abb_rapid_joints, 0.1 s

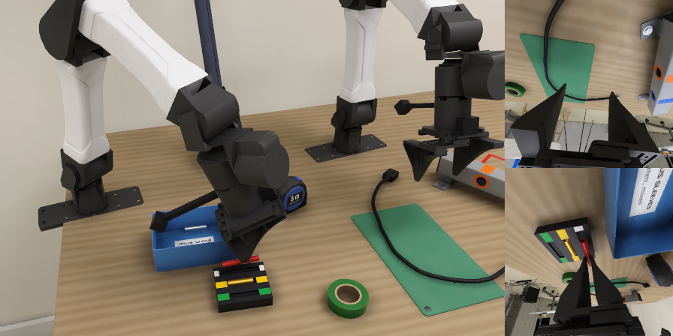R joints 33 13 107 43 75 -43, 355 -90 48, 10 37 -92, -98 21 -2, 8. L joints 0 -6 115 52 88 -10, 343 300 100, 32 -4 -94, 18 98 2, 75. Camera 851 -280 555, -78 32 -54, 39 92 0
T_ROB_R: MoveAbsJ [33.0,12.6,107.2,43.0,74.8,-43.0], vmax, fine, tool0;
T_ROB_R: g_MoveTo 8.0;
T_ROB_L: MoveAbsJ [0.1,-5.8,114.7,52.1,87.6,-10.0], vmax, fine, tool0;
T_ROB_L: g_MoveTo 75.0;

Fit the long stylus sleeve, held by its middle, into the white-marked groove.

T_ROB_R: MoveAbsJ [33.0,12.8,107.2,43.0,74.9,-43.0], vmax, fine, tool0;
T_ROB_R: g_MoveTo 5.9;
